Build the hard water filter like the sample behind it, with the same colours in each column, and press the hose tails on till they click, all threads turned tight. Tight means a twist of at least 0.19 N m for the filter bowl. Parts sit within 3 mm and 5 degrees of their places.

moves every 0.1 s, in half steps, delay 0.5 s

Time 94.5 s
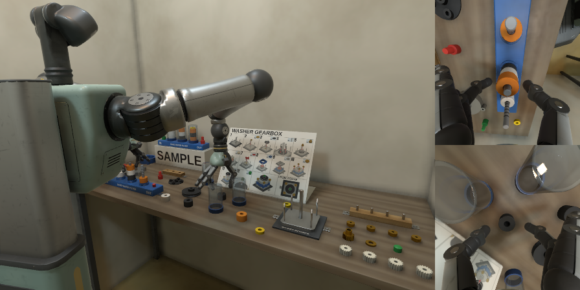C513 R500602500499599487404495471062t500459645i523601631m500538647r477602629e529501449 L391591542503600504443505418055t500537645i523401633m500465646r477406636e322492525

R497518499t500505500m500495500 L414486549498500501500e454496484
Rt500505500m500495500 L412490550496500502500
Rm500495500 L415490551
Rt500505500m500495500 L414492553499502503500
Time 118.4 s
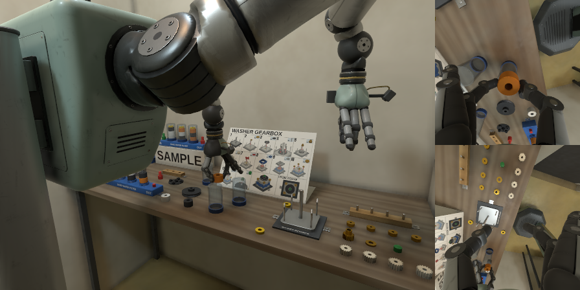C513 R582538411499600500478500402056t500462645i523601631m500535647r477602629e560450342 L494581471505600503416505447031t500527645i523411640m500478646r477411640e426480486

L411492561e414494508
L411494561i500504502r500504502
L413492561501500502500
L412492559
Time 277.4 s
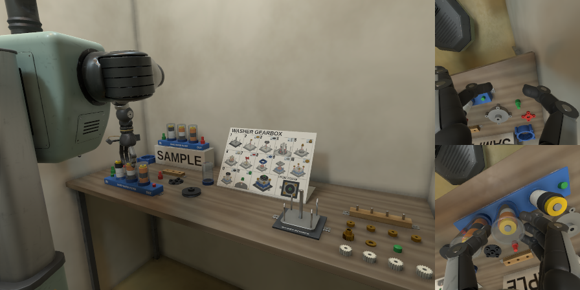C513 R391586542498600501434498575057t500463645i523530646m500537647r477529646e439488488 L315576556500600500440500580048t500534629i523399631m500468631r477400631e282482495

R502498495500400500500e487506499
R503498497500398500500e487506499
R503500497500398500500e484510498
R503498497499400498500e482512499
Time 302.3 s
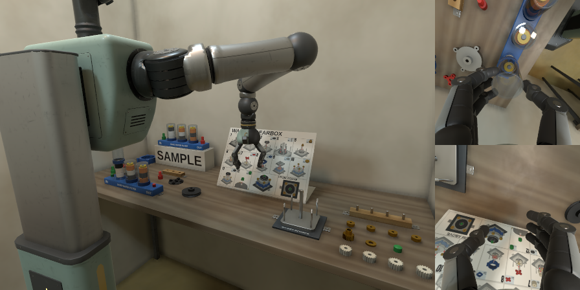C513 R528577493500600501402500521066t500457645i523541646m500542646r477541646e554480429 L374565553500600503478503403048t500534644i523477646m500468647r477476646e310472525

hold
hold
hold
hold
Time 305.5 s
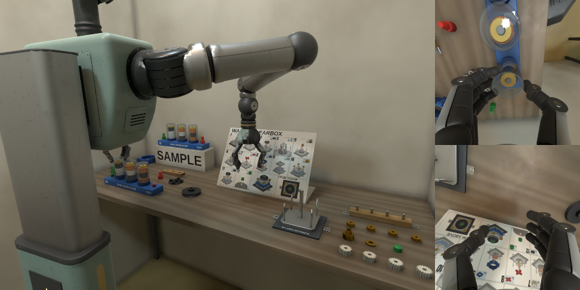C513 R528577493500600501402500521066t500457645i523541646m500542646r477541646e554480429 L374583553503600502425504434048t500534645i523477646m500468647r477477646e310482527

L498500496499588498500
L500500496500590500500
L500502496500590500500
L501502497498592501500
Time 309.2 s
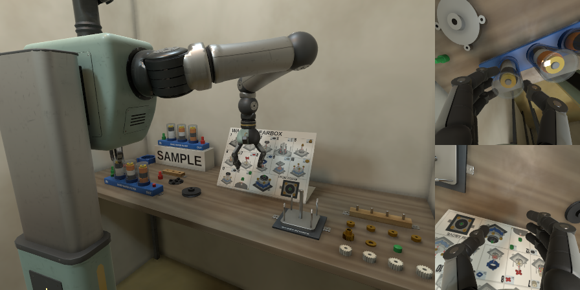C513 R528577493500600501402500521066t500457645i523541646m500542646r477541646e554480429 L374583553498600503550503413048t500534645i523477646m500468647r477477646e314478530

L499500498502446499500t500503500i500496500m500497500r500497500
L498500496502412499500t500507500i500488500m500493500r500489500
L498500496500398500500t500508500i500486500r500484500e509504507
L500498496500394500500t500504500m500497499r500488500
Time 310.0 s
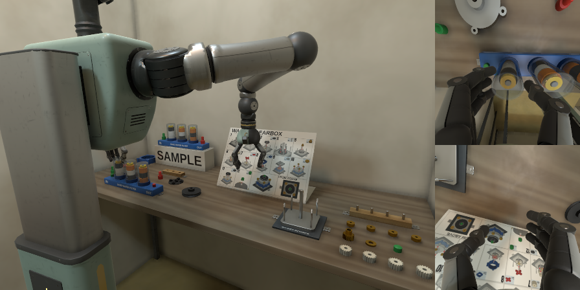C513 R528577493500600501402500521066t500457645i523541646m500542646r477541646e554480429 L374584553497600502586504449060t500540645i523469646m500462647r477469646e315479530

L501498497502396499500
L499500498500394500500e497510499
L497498499500394500500
L499498498500394500500
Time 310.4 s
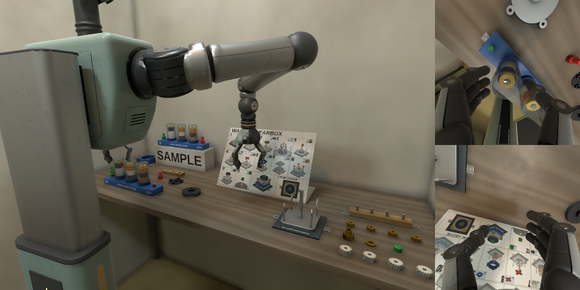C513 R528577493500600501402500521066t500457645i523541646m500542646r477541646e554479429 L374584553496600498596504527064t500543645i523461646m500461646r477461646e315481531

L498498496500394500500e494506496
L499498498500396500500
L499498498502396499500
L498500496501396502500
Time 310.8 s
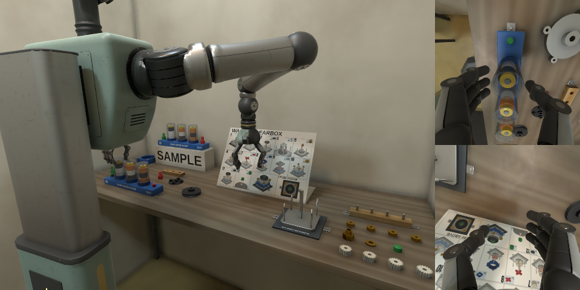C513 R528577493500600501402500521066t500457645i523541646m500542646r477541646e554479429 L374584553498600496548504587063t500541645i523461647m500461646r477461646e314483530

L499500498501394502500r500500501e497506499
L499500498500394500500r500499501
L499498498500396500500
L498498496500396500500e497504497
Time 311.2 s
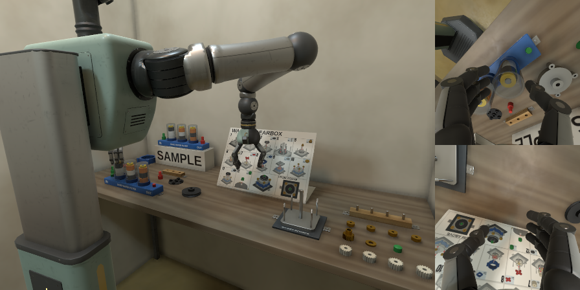C513 R528577493500600501402500521066t500457645i523541646m500542646r477541646e554480429 L374584553501600496479504598063t500541645i523461647m500461646r477461646e312485529

L499498498503394501500
L501498497503396501500
L501500497500396500500e503500503
L501500497500394500500
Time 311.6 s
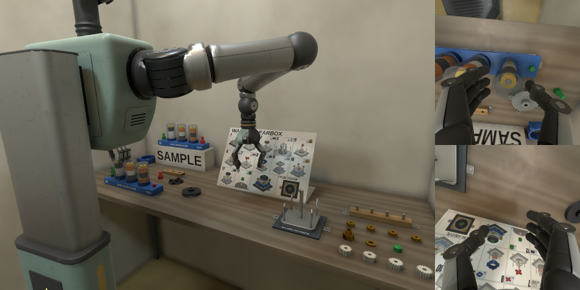C513 R528577493500600501402500521066t500457645i523541646m500542646r477541646e554480429 L374584553504600498411504546063t500541645i523461647m500461646r477461647e309487527

L501498497500396500500
L498498496500396500500
L499498498502394499500
L498500496503402501500e509500507
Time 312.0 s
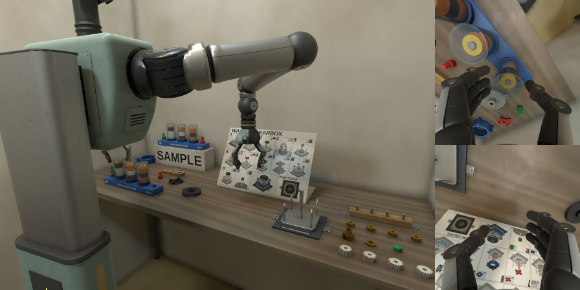C513 R528577493500600501402500521066t500457645i523541646m500542646r477541646e554479429 L374584553503600502405504468063t500541645i523461647m500461646r477461647e308488527

L501498497500440500500
L502496499500480500500
L499498498500496500500
hold
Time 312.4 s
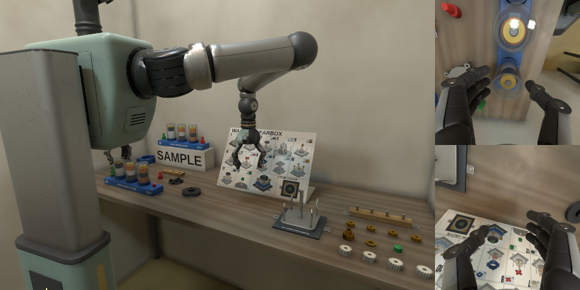C513 R528577493500600501402500521066t500457645i523541646m500542646r477541646e554479429 L374584553502600503448504415063t500541645i523461647m500461646r477461647e309489527

Lt500498500i500502500m500502500r500502500
L499500498500502500500t500495500i500505500m500505500r500505500
L499500498500504500500
Lt500495500i500505500m500505500r500505500
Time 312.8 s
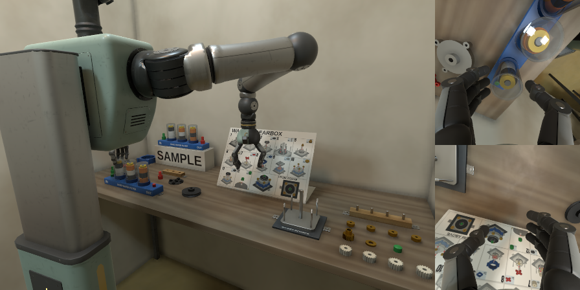C513 R528577493500600501402500521066t500457645i523541646m500542646r477541646e554480429 L374584553500600504493504400063t500541645i523461647m500461646r477461647e310489528

L499498498500504500500t500495500i500505500m500505500r500505500
L500498496500510500500t500495500i500505500m500499500r500505500
L500498496500520500500t500498500i500501500m500500501r500501500
L498498496500554500500t500484496i500508498m500509498r500508498
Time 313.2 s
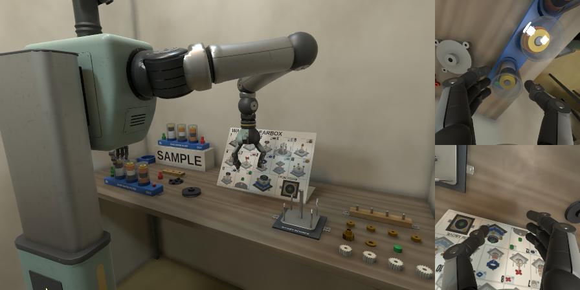C513 R528577493500600501402500521066t500457645i523541646m500542646r477541646e554480429 L374584553500600504492504400058t500539645i523464647m500463646r477464647e310489528

L497498497500588500500t500469489i500516496m500519497r500516496
L496498500500602500500t500462484i500519494m500523494r500520494e497494497
L496498502499604498500t500469488i500511497m500521495r500515496
L498498501499604498500t500473490m500520496
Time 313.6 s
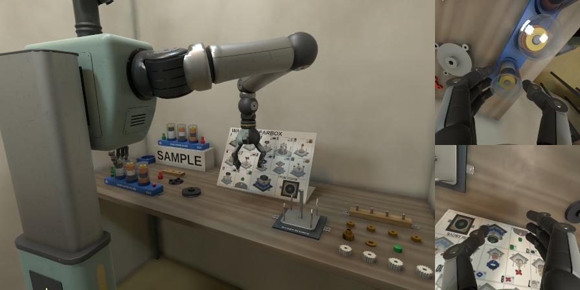C513 R528577493500600501402500521066t500457645i523541646m500542646r477541646e554480429 L374584553500600504486504401053t500535645i523469647m500464647r477469647e309489528

L498498501500604500500t500479494i500506499m500516497r500511498e501490502
L498498501500606500500t500484496i500503500m500513498r500508499
L498498501500604500500t500487497i500502500m500512498r500507499
L500498500500604500500t500489498i500501500m500511499r500506499
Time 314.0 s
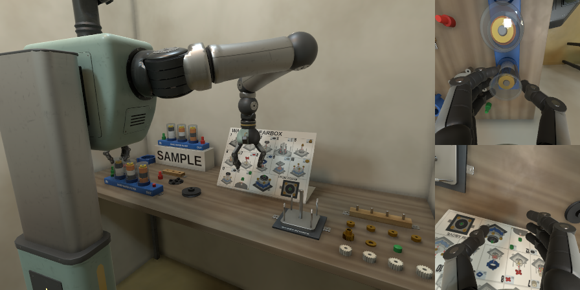C513 R528577493500600501402500521066t500457645i523541646m500542646r477541646e554480429 L374584552502600503436504423048t500531644i523476645m500465647r477472646e308489527

L500498500500604500500t500490498m500510499r500505499
L500498500500604500500t500491498i500501500r500504499e515492509
L500498500500606500500t500491498i500499500
L500498500500604500500t500492498
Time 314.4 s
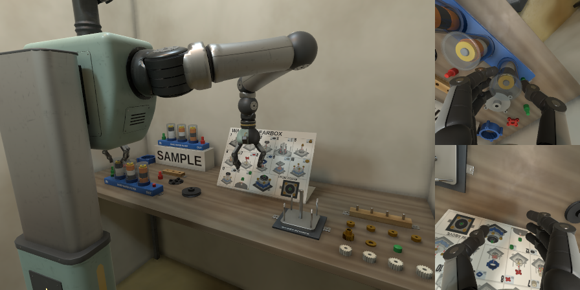C513 R528577493500600501402500521066t500457645i523541646m500542646r477541646e554479429 L373584553504600500400504502049t500531644i523475646m500465647r477472646e308487526

L500498500498604501500t500492499e516488513
L500498500498606501500i500501500
L502500499500606500500t500490498
L502498499500606500500i500502500e517488510
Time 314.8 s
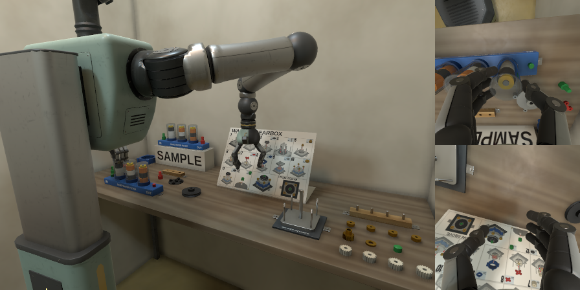C513 R528577493500600501402500521066t500457645i523541646m500542646r477541646e554480429 L373584553503600498432504573049t500532645i523475646m500465647r477472646e309486527

L499498498500604500500
L501498497500604500500t500491498
L501498497498606501500e515488509
L499498498498606501500t500492499i500501500r500503500
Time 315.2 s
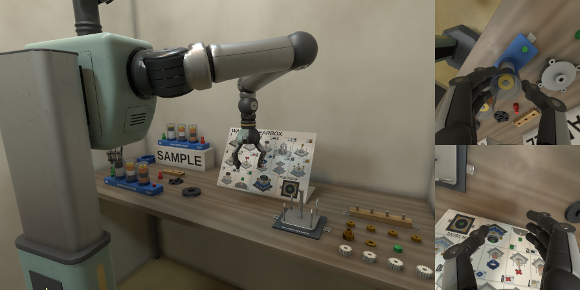C513 R528577493500600501402500521066t500457645i523541646m500542646r477541646e554479429 L374584554500600496505504600050t500532645i523474646m500465647r477472646e312485529

L499498498499604498500i500500499m500509499
L499498498500604500500e508490503
L499498498500604500500t500492499m500508499
L499500498500606500500t500493498r500502499
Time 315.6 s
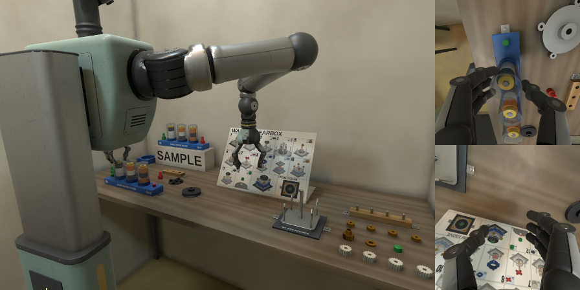C513 R528577493500600501402500521066t500457645i523541646m500542646r477541646e554480429 L374584554497600498575504566050t500532645i523475646m500465647r477472646e314483530

L499500498500604500500i500500501
L498498496500606500500e502488499
L498498496500596500500t500490498i500501500m500508498e499500498
L499498498500560500500t500487497i500503499m500510498r500504499
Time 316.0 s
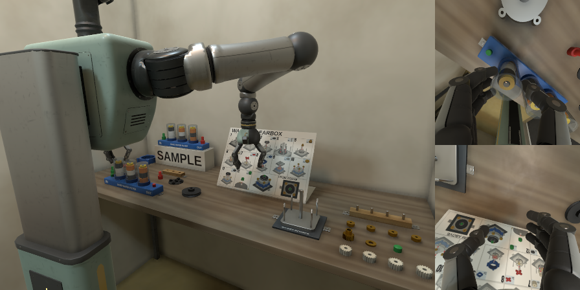C513 R528577493500600501402500521066t500457645i523541646m500542646r477541646e554480429 L374584554496600500600504492050t500533645i523475645m500466647r477472647e315481531

L497498499500520500500
hold
L497498499501500502500i500501500
hold
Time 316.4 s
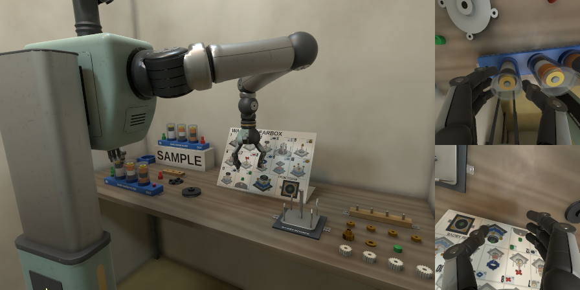C513 R528577493500600501402500521066t500457645i523541646m500542646r477541646e554480429 L375584553498600503565504424050t500533645i523474646m500466647r477472646e315479530

Lt500491499m500507499r500502500
L498498501500498500500t500497500m500502500r500501500
L498498501500496500500t500501500i500500499m500499500r500499500
L497498499502488499500i500499500
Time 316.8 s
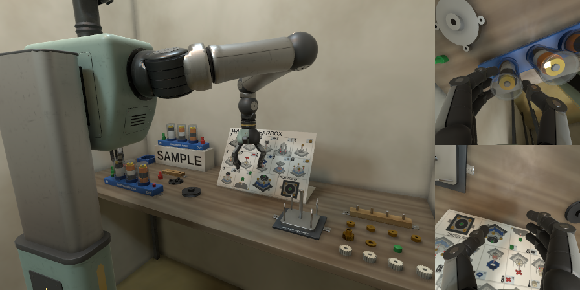C513 R528577493500600501402500521066t500457645i523541646m500542646r477541646e554480429 L375584553498600503550504414049t500533645i523475646m500466647r477473646e314480530

L499498498502476499500i500498500m500499500r500499500
L500500500500444500500t500500499m500499500r500498500
L498500501500410500500t500502500i500496500m500497500r500496500
L498498501500396500500t500507500i500490501m500494500r500491500
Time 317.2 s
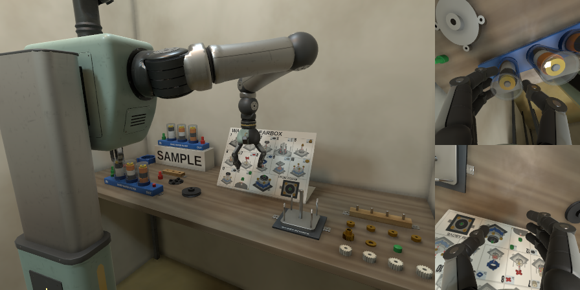C513 R528577493500600501402500521066t500457645i523541646m500542646r477541646e554480429 L375584553498600503550504414051t500534645i523475646m500466647r477472646e315480530

L497498499500396500500t500508500i500488501r500491500
L497498497501396502500t500506500m500497500
L498500496503394501500t500501500m500500499e506504504
L499500498502394499500m500502499
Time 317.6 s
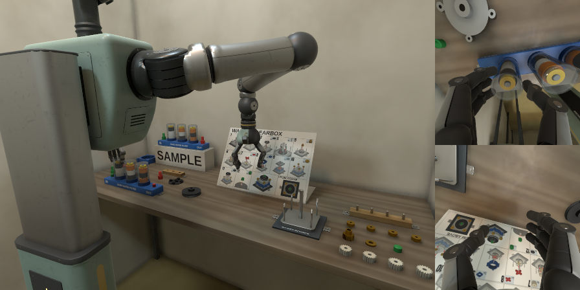C513 R528577493500600501402500521066t500457645i523541646m500542646r477541646e554480429 L374584553497600502575504434054t500536645i523474645m500464647r477471646e315480530

L499498498500396500500
L497498497500394500500i500499500
L498500496500396500500e497506499
L499498498500396500500
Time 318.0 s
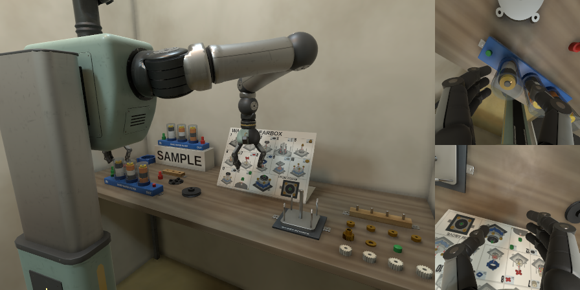C513 R528577493500600501402500521066t500457645i523541646m500542646r477541646e554480429 L374584553496600499600504508065t500542645i523463646m500459647r477462646e315483531

L499498498501396502500
L499500498503396501500
L499500498502396499500e493508494
L498498496500394500500
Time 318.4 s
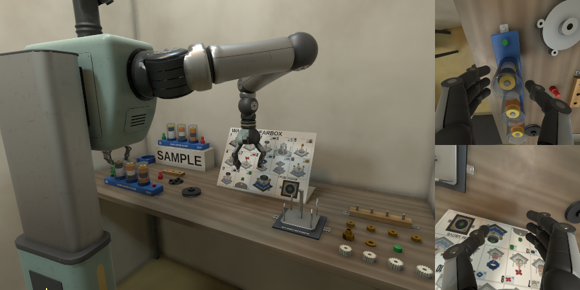C513 R528577493500600501402500521066t500457645i523541646m500542646r477541646e554480429 L374584553498600497564504577063t500541645i523462646m500461646r477462646e314485530

L498496496500396500500
L498498496500394500500e491504495
L499500498500396500500
L499500498501396502500
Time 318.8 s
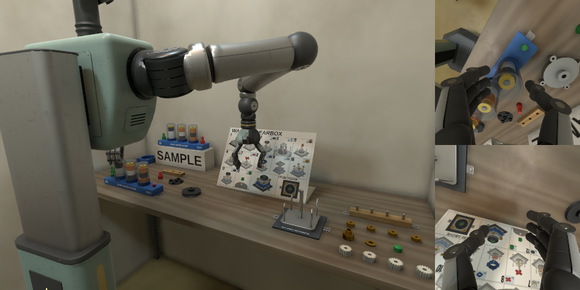C513 R528577493500600501402500521066t500457645i523541646m500542646r477541646e554480429 L374585553501600497489503599063t500541645i523461646m500461646r477462646e312487529

L499500498501394502500
L499498498502394499500e498500496
L501498497502394499500
L501498497500396500500
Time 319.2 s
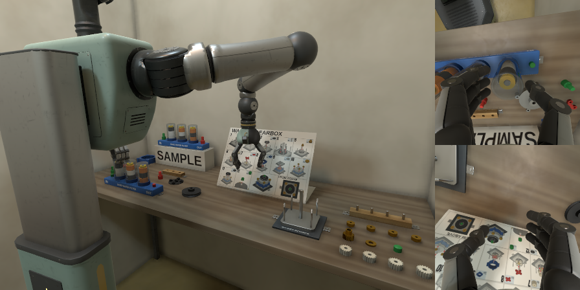C513 R528577493500600501402500521066t500457645i523541646m500542646r477541646e554479429 L374584553503600498422504562063t500541645i523461646m500461646r477462646e309488527

L500498496500394500500
L499498498501396502500
L499500498501396502500e508500508
L501498497502396499500
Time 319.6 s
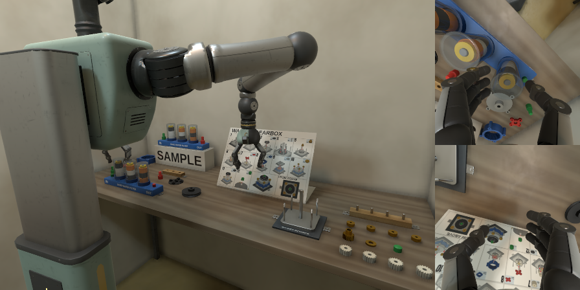C513 R528577493500600501402500521066t500457645i523541646m500542646r477541646e554479429 L374584553504600501401504487063t500541645i523462646m500461646r477462646e308489526

L501498497502402499500
L498498496500440500500
L499498498500478500500
hold
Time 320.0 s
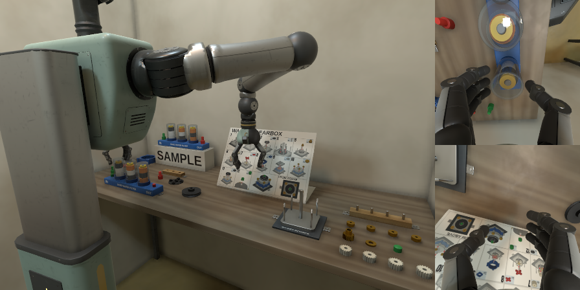C513 R528577493500600501402500521066t500457645i523541646m500542646r477541646e554479429 L374584553502600503440503420063t500541645i523461646m500461646r477462646e308491526

hold
L499500498500502500500t500498500i500502500m500502500r500502500
L499498498500504500500t500495500i500505500m500505500r500505500
L499498498500504500500
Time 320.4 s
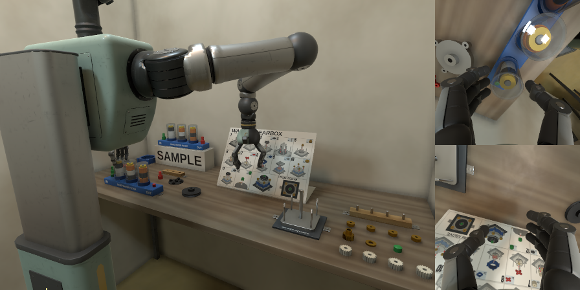C513 R528577493500600501402500521066t500457645i523541646m500542646r477541646e554480429 L374584553500600504493504400063t500541645i523461646m500461646r477462646e309491527

L499498498500504500500t500495500i500505500m500505500r500505500
L499500498500508500500t500495500i500505500m500505500r500505500
L498498496500520500500t500495500m500501500
L498498496500554500500t500492499m500504500e500492500
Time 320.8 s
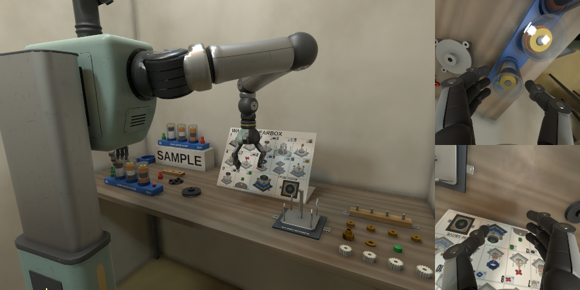C513 R528577493500600501402500521066t500457645i523541646m500542646r477541646e554480429 L374584553500600504492504400061t500541645i523462646m500462646r477462646e309491527

L499498498500588500500t500476493i500511497m500513497r500511497
L497500499500602500500t500462485i500519495m500523495r500519495
L499500498499604498500t500464485m500523494
L500498500499606498500t500468488m500525495e502496499
